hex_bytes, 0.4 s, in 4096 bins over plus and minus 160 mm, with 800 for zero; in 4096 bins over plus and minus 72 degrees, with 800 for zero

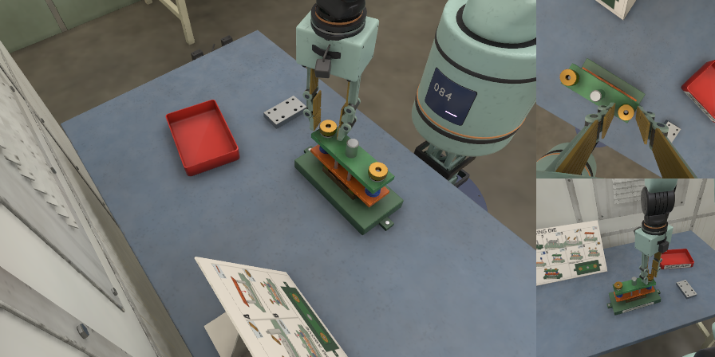R 94 636 602, 0 100 0, -86 0 51, 52. Base. Camera 790, -5 81 59, 100 6 0

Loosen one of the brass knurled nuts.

7FE7FF806800800800DC9800800800
